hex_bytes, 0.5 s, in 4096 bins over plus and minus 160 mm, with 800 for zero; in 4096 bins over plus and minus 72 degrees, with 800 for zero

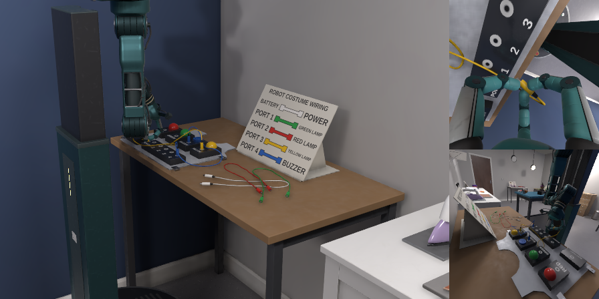R -311 756 2285, -13 99 -9, -83 -16 -54, 13, tips 0 -17 136, 13 7 136, -11 6 136. Base. Camera 825, 0 33 94, 100 0 0

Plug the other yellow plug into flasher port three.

81B77A9A08077F380CFFF8008347DA7C67E67CD8337E67D9800800800
